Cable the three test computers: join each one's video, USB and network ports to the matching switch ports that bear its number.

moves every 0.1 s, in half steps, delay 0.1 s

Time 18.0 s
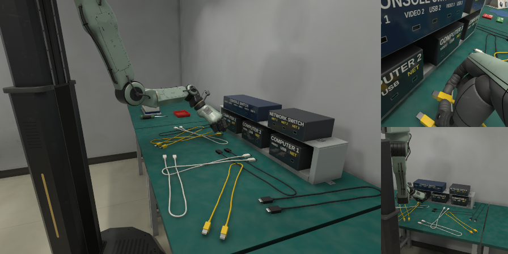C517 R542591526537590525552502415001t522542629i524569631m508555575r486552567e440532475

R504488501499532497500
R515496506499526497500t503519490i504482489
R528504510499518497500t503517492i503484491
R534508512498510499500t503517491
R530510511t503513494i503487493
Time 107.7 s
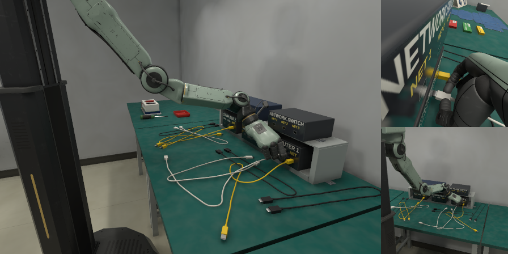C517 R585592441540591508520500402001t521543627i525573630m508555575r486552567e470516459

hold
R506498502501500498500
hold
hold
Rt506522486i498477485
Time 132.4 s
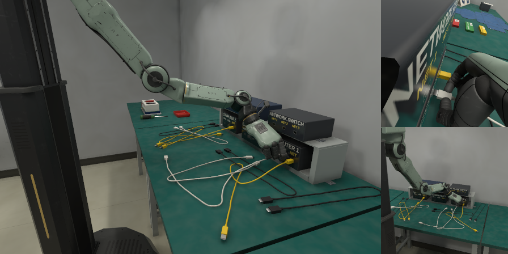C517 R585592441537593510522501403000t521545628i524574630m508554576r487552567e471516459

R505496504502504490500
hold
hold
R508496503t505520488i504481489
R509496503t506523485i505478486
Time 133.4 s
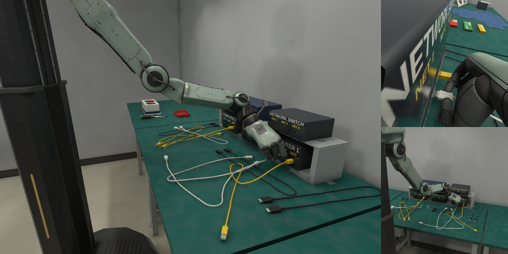C517 R586592442542590510520501402000t519546627i524574630m508554576r487552567e471516459

R528494510
R528494510t508523486
hold
hold
hold
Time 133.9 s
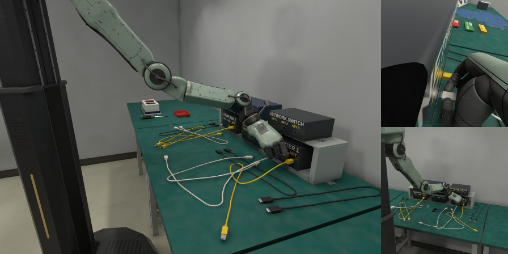C517 R588592443542590510519501402000t518546627i524574630m508554576r487552567e473514460

R512494507506502496500
R512492507512504491500
R514494507512504491500
R515494506508504490500t509524485i505476485
R515496506502504488500
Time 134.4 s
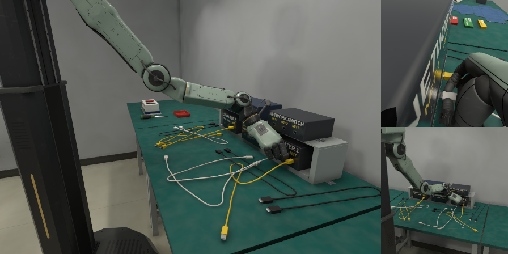C517 R588592443546588513516506402000t517546627i524574630m508554576r487552567e472515459

R515496506494504487500
R515496506491502490500
R515494506489500494500
R515494506489500496500
R514494507491500497500
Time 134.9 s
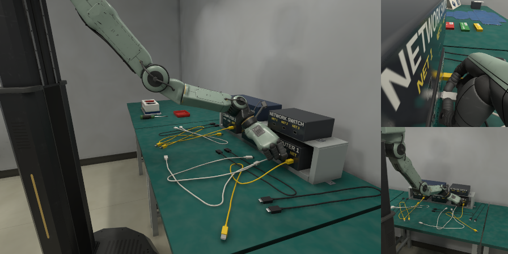C517 R588592443553584507513500401000t517546627i524574630m508554576r487552567e471516461

R514492507496498499500
R515492506503498499500
R515492506506500500500
R516492504508500501500
hold
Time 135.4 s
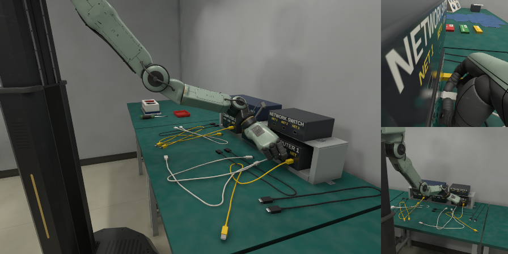C517 R588592443553584506513499401000t517546627i524574630m508554576r487552567e471516461

hold
R511496504492500497500t508522487i504477486
R509496503484500496500t508519490i504480489m500500499
R508498503482500498500t507515493i503484492
R506500502482500496500t506511495i502488494
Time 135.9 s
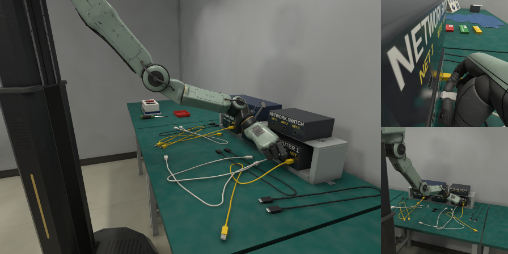C517 R588592443554584504513496401000t518546627i524574630m508554576r487552567e471515461

R506498500488500498500t505509496i502489495
Rt505508497i501490495
Rt505507498i502491496
Rt504507498m500500501
Rt503506498i501492497
Rt503506498
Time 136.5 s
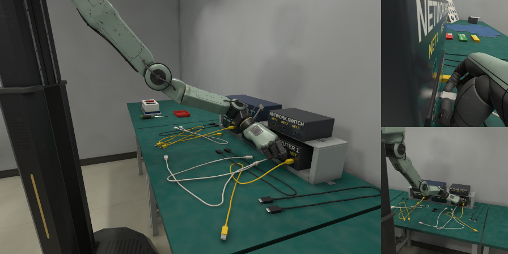C517 R588592442555584497513488402001t520545628i524575631m508554575r487552567e472514463

R502502501i501493497
hold
hold
hold
R500500500
hold
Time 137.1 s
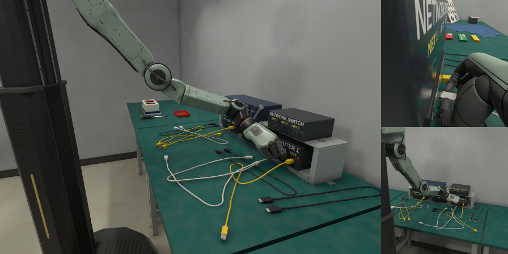C517 R588592442555584497513488402001t520545628i524575631m508554576r487552567e472514463

hold
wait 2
Rt502504498i501494497m500499501r500500501
Rt502499499i501497498m500499506r500498506
Rt502494500i500501499m500499510r500500508
R502500501t501493501i500502500m500501509r500498510
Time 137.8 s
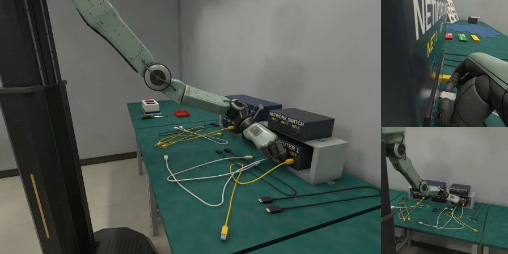C517 R588592442555584497513488402001t521544628i524574631m508553578r487551569e472515463

Rt500493502m500500507r500498507
Rt500497501m500499504
hold
Rt501499500
hold
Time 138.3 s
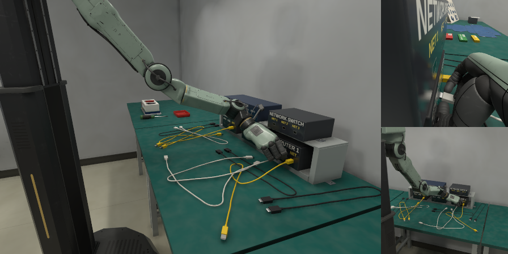C517 R588592442555584497513488402009t522537629i524577631m508552589r487548579e472514463

hold
R498500499499498502500
R495498496501496504500
R488498491501496509500
R480498486501492515500
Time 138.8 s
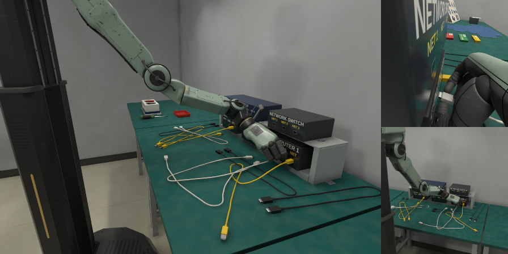C517 R588592442553585498515488402009t523536629i524577631m508552589r487548579e471515462

R474498484502490518500
R473500486506490517500
R482500491507492511500
hold
hold
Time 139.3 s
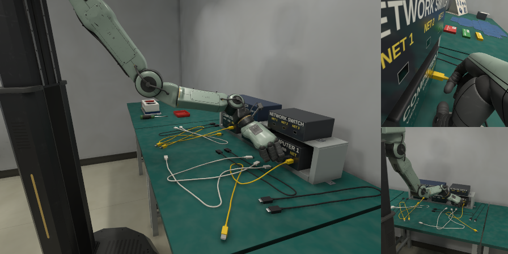C517 R581592439541591505524494403009t523536629i524577631m508552589r487548579e464520458

hold
hold
hold
R486496497t499498500i499502500
R469492491
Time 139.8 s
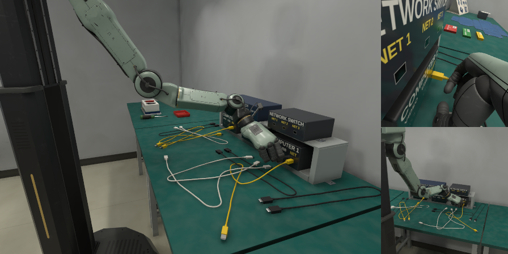C517 R581592439541591505524494403009t523536629i524577631m508552589r487548579e464520458

R454486487504500501500t500499500
R445478488506500502500
R446478491506500502500
R454484492506500502500
R468490495
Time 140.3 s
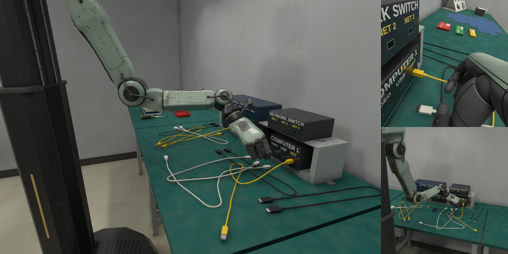C517 R567587436540591508524498403012t522535629i523579631m508552589r487548579e449528456

R477494498501500503500
R487498500501500503500
hold
hold
hold
R510510502504496501500t500503500i501496499
